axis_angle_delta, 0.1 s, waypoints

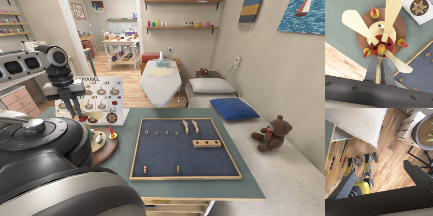R 300 -320 454, 0 0 -100, 0 -100 0, 110. L 99 604 244, -3 2 -100, 97 -25 -3, 11. Base. Head 50 34. Camera 97 68 539, 53 63 -56, 77 -64 0

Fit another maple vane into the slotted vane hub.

right position: -0.1 0.0 0.0
left position: 0.0 0.0 -0.8; rotation: -0.08 0.78 0.63 0.9; gripper: 0.0
base: 0.0 0.0 0.0
head: -0.5 0.0
